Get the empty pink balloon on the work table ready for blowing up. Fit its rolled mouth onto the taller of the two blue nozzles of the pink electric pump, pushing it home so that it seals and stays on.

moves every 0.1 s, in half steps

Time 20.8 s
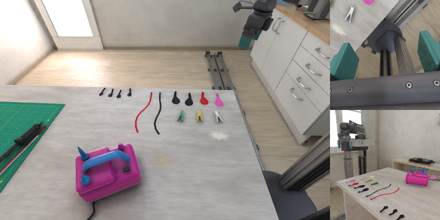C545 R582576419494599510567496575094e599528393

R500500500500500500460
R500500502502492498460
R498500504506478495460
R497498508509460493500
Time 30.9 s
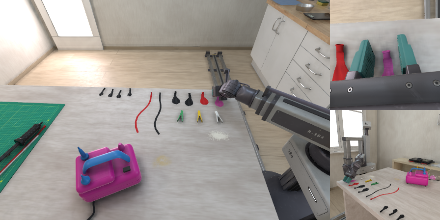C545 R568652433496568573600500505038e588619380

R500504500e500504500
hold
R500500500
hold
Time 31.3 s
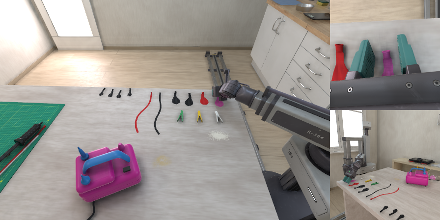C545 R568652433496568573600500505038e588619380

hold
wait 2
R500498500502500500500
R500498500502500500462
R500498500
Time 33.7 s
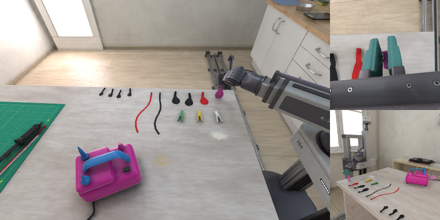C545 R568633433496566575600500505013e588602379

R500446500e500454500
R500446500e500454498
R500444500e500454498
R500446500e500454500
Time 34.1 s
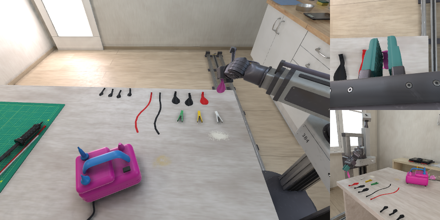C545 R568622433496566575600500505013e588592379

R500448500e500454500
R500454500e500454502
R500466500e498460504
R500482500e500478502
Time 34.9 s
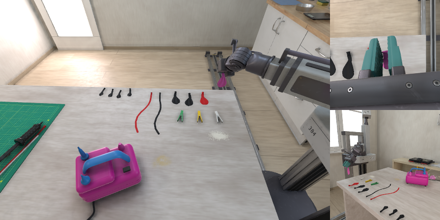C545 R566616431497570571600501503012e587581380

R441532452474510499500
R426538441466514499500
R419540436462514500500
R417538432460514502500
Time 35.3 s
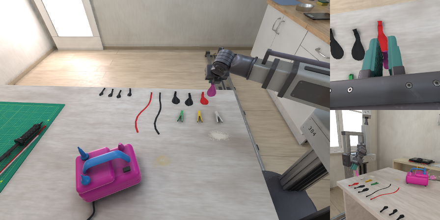C545 R551622419503584554600500494012e572581378

R417534432460514504500
R415530432460514504500
R415526432460514504500
R412520431460514506500
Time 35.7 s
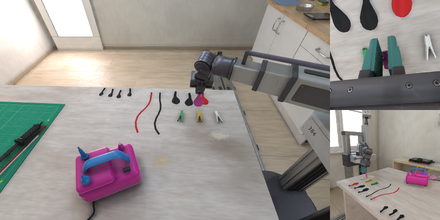C545 R534628405505596529599500484012e555581378

R412516431463514508500
R412512429463514508500
R412508429463514508500
R410504429461514510500
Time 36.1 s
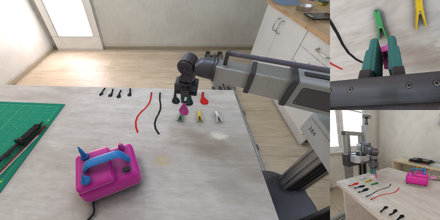C545 R516630391501600504597500474012e539581378

R408500429461514512500
R410494429463514512500
R408490429463514514500
R406486429463514514500
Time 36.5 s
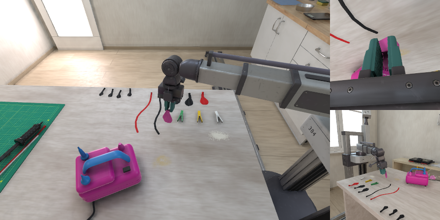C545 R497629376492597479594500465012e526581377

R406482429463514516500
R406478427463514516500
R404474427464514518500
R404470429466514518500
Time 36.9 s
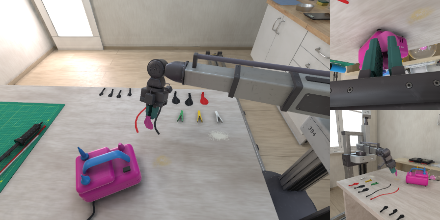C545 R478625362479588458590500456012e513581374

R404466429466514518500
R406462431468514517500
R406462431468514519500
R407458433470514519500
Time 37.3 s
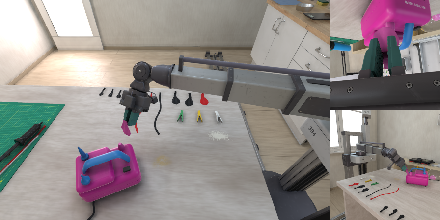C545 R458617347465574442585500447012e501581369

R406456431470514521500
R409456435472512521500
R409454433472512521500
R409456437474512519500
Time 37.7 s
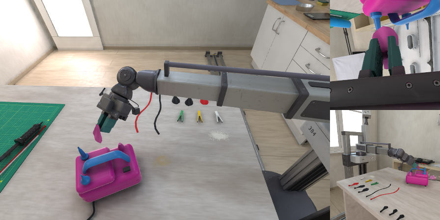C545 R440609334451556434580500441012e490581362

R420460442478512516500
R431468451483510514500
R452488465494506505500
R467508477506502497500
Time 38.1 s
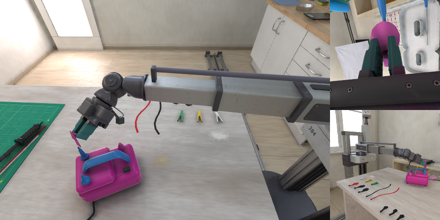C545 R427605325444548432577500436013e480581354

R481520488511500493500
R489522493511500491500
R496516498507500493500
hold
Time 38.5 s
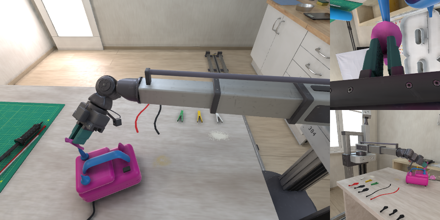C545 R425608324447555435577500437011e476581351

hold
hold
hold
hold
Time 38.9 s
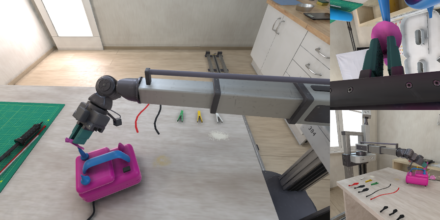C545 R425608324447555435577500437011e476581351

R500500500
hold
R504500504
R512500515
R521502532500496500500
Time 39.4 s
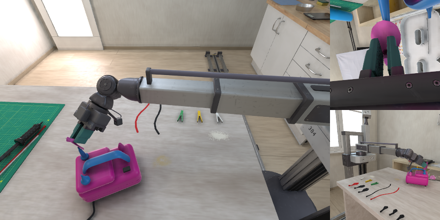C545 R426608325447555435577500437011e477581352

R529506551502486498500
R528510561506474495500
R523516564509468493500
R516522561513466491500
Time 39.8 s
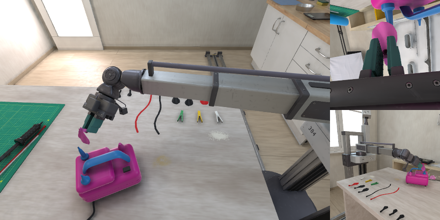C545 R432610337458558430586500449011e477581365

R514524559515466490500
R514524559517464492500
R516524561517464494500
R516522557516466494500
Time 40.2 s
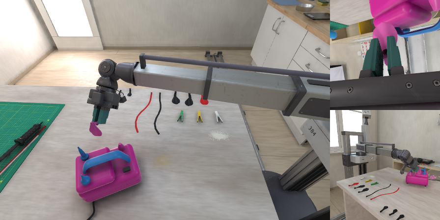C545 R435615349479568430596500471011e470581376

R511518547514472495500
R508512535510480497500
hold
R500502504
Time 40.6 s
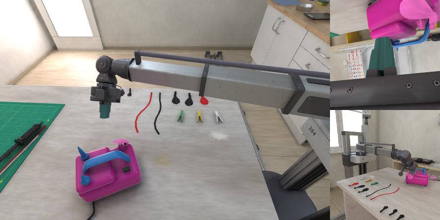C545 R437617356490573432599500485000e466581381

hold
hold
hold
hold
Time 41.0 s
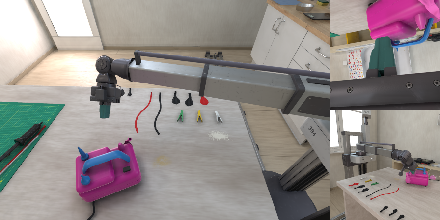C545 R437617356490573432599500485000e466581381

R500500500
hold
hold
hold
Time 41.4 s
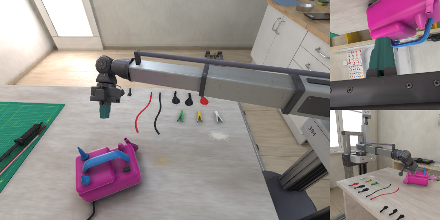C545 R437617356490573432599500485000e466581381

R500500500500500500538
hold
hold
hold
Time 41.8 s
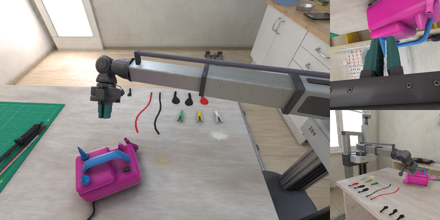C545 R437617356490573432599500485014e466581381

hold
hold
hold
hold
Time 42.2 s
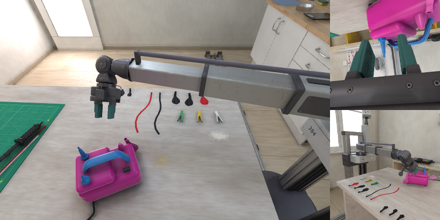C545 R437617356490573432599500485038e466581381

hold
hold
R508506495506494499490
R517514488512488497500
R526522481519482494500
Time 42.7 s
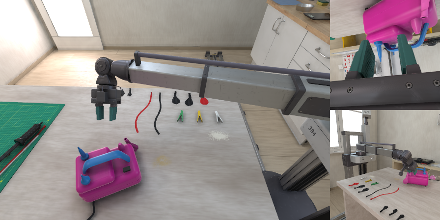C545 R439619355495577436600499491038e466581379

R534526476523478494500
R536526476528476495500
R536524474528474497500
R536522474528476497500
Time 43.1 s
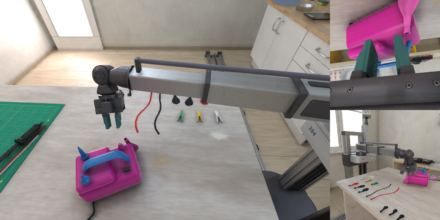C545 R447624349507587452600496508028e467581369

R536522474528476497500
R536520476530476497500
R534516476528476499500
R526510481522480500500
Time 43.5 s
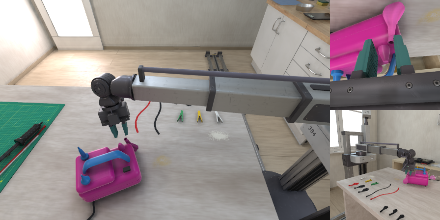C545 R454628344514595472597492523028e471581355

R519506486516486500500
hold
hold
R500500500
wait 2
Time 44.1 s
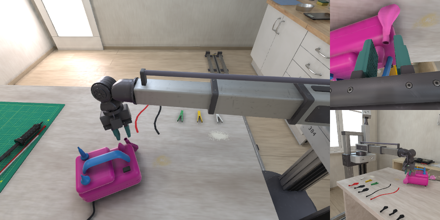C545 R455628343515596477596491527028e473581351

hold
R500502500
R500504500
R500506500
R500506500
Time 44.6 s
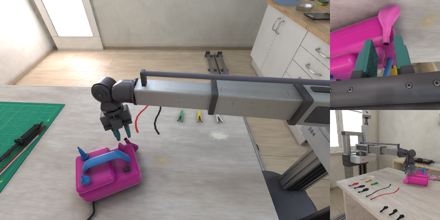C545 R455629343515596477596491527028e473582351

R500508500
R500508500
R500510500
R500510500
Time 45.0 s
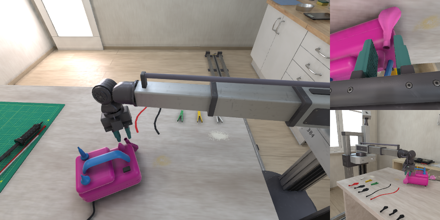C545 R455631343515596477596491527028e473584351

R500510500
R500510500
R500508500
R500508500
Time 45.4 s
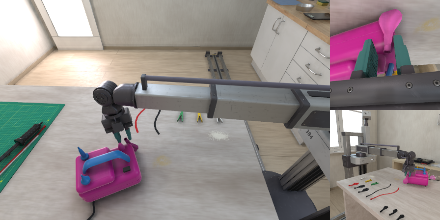C545 R455633343515596477596491527028e473586351

R500506500
R500506500
R500504500
hold
R500502500
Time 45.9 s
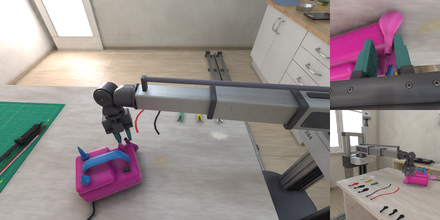C545 R455634343515596477596491527028e473587351

hold
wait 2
R500500500500500500496
hold
hold
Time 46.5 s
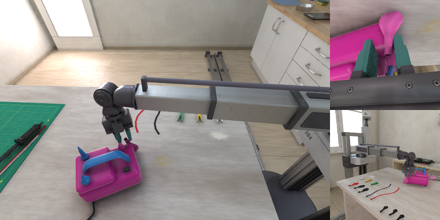C545 R455634343515596477596491527027e473587351

R500500500500500500496
R500500500500500500496
R500500500500500500496
R500500500500500500496
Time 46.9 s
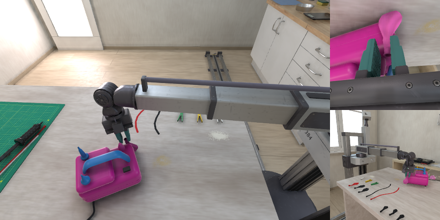C545 R455634343515596477596491527019e473587351

R500500500500500500496
R500500500500500500496
R500500500500500500496
R500500500500500500497
hold
R500500500500500500497
R500500500500500500497
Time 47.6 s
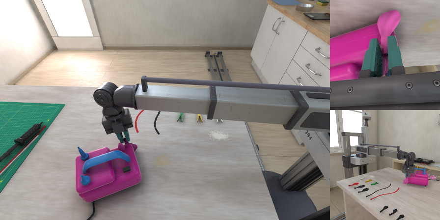C545 R455634343515596477596491527013e473587351

R500500500500500500497
R500500500500500500497
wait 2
R497498506496502500500
R491494513490506499500
R486490520482510498500
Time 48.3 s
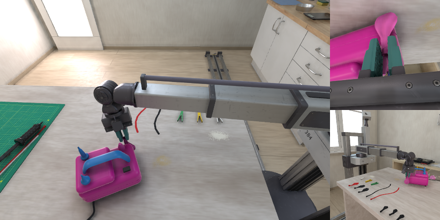C545 R454633345515595472597492524013e472587353

R480486522474514499497
R478482520470518499500
R476476519468520497500
R475472515468518499500
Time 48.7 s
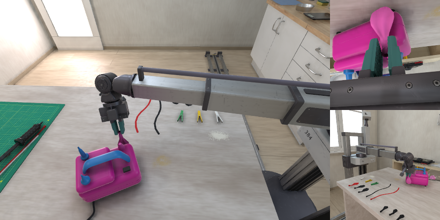C545 R450629349511586451599495514013e469587365

R475470513468518501500
R477468508468520501500
R477468508468520501500
R475466507468520503500
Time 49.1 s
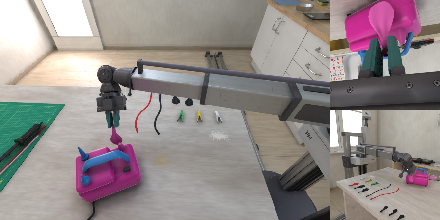C545 R445623351502573432600498501013e467587376

R474462505468520505500
R476460504468518505500
R476458502468518505500
R478462502472518505500
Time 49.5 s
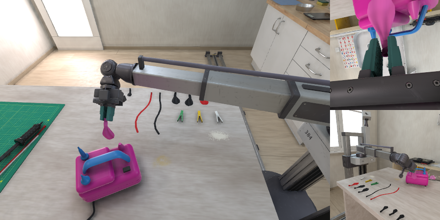C545 R440615352490557418599500488013e468587383

R484470502478514504500
R490480501486508503500
hold
hold
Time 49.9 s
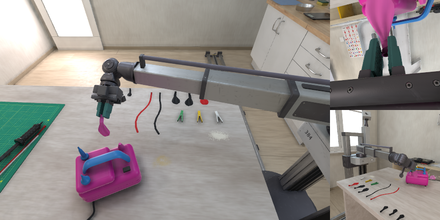C545 R438611352485550415599500483013e469587385

hold
R500504500
R500514500e502514500
R500530500e502530500
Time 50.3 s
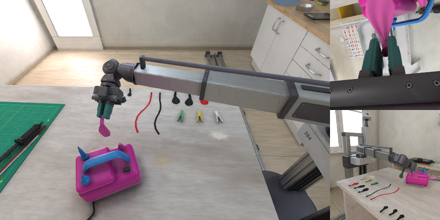C545 R438613352485550415599500483013e469588385

R500546500e500540498
R500558500e500548496
R500560500e500548496
R500556500e500546498
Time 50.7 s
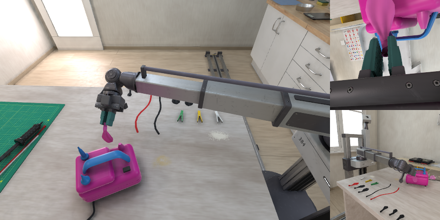C545 R438624352485552416599500483013e469597385

R500548500e502546500
R500538500e502544502
hold
hold
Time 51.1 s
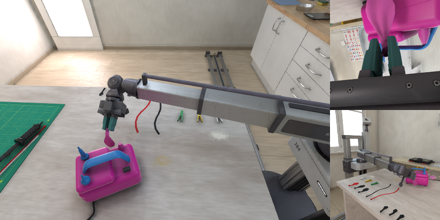C545 R438630352485550415599500483013e469606385

hold
hold
hold
R501508512504502500500
R505514526510502497500
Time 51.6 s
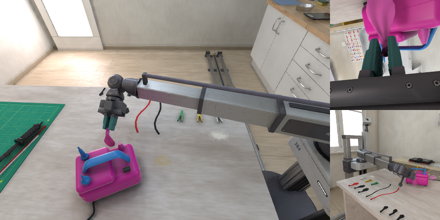C545 R438631353485552416598500482013e469605386

R509518547512502497500
R513520563514500497500
R514520573514500499500
R514520573514500499500
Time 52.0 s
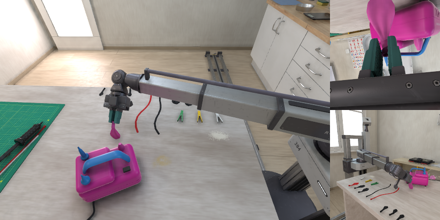C545 R440634366485560421598500482013e471605394

R511522569516500496500
R511528563522500496500
R510534553526500495497
R509538545530500495500
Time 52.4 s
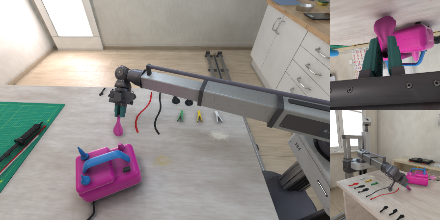C545 R443639378487569429598500482012e472605402

R506540538533500493500
R505538532533500493500
R505536526536500494497
R504532520536500494500
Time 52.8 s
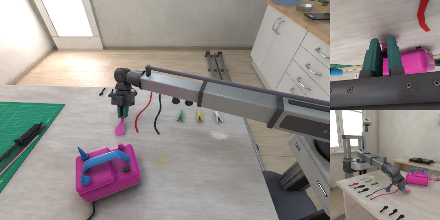C545 R444647385490584447598500482012e471606400

R503524514530500495500
R501516508522500496500
R500508502514500499500
hold
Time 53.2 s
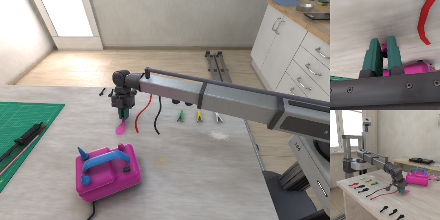C545 R444650387493592462598500482012e471605396

R500500500
hold
hold
R500500500500500500527
hold
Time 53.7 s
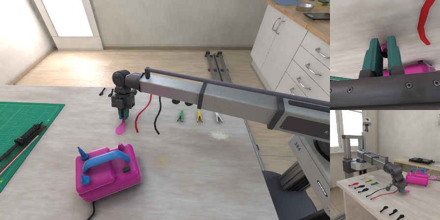C545 R444650387493592462598500482012e471605396

hold
hold
hold
hold
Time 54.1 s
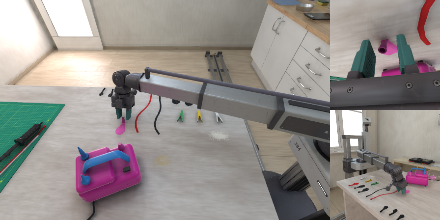C545 R444650387493592462598500482039e471605396

hold
hold
hold
hold
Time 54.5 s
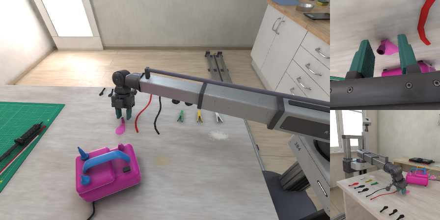C545 R444650387493592462598500482039e471605396

hold
hold
hold
hold
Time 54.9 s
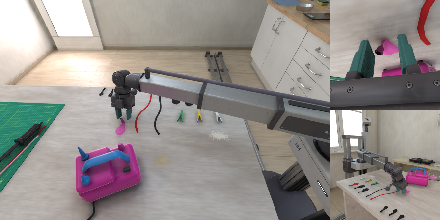C545 R444650387493592462598500482039e471605396

hold
hold
hold
hold
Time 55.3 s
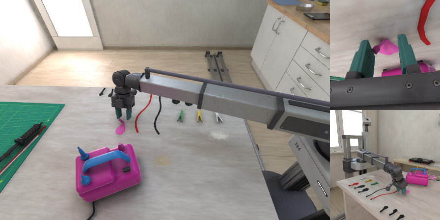C545 R444650387493592462598500482039e471605396

hold
hold
hold
hold
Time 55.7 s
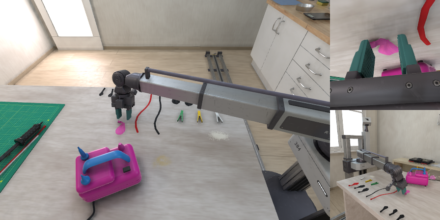C545 R444650387493592462598500482039e471605396

hold
hold
hold
hold
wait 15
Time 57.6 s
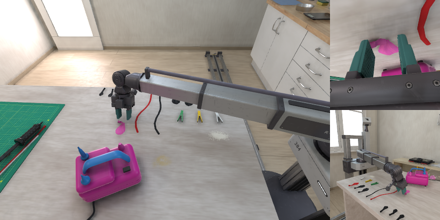C545 R444650387493592462598500482039e471605396

hold
hold
hold
R500500498
R500500496 B500499500
